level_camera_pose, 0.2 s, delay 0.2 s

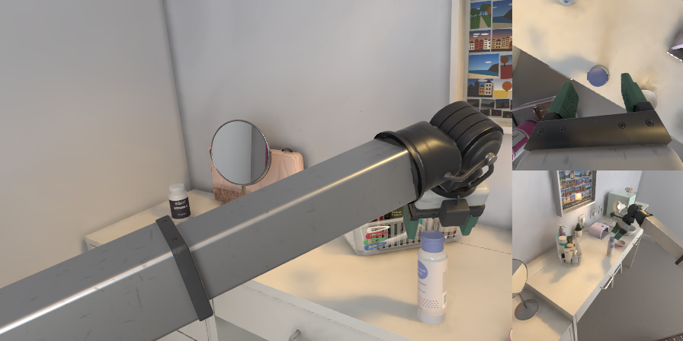R 245 327 670, 2 87 50, 100 1 -4, 70. Camera 509, -3 31 95, 99 10 0
R561582417502587550600501496070

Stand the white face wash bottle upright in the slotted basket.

R562590422
